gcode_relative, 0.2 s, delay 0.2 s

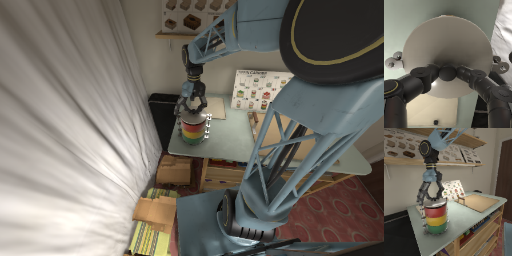R 559 83 234, -1 0 -100, 30 95 0, 22, tips 0 -24 175, 30 95 176, 0 21 177, -30 97 176. Base. Camera 18 189 697, 66 -12 -74, -18 -98 0

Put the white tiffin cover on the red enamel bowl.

G91 G1 X0.0 Y-0.3 Z-4.9 A0.0 B0.0 C0.0 S6.7
